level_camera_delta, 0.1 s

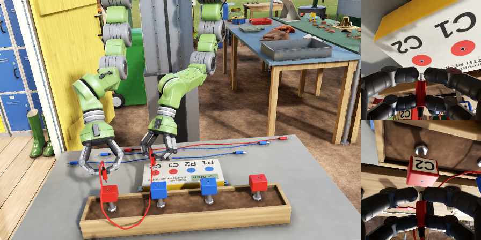R -237 487 702, 18 80 -58, 95 0 31, 4, tips 18 -10 130, 18 10 130, -18 12 131, -18 -12 131. L -115 549 858, -27 82 -51, 89 1 -46, 5, tips 18 10 130, 18 -10 130, -18 -12 131, -18 12 131. Base. Camera 651, -3 43 90, 100 6 0

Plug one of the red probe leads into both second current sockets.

R501505501500500500499t500500500i500501500m500487492r500514492 L501505500499500500499t500500500i500499500m500513492r500486492 B500500500
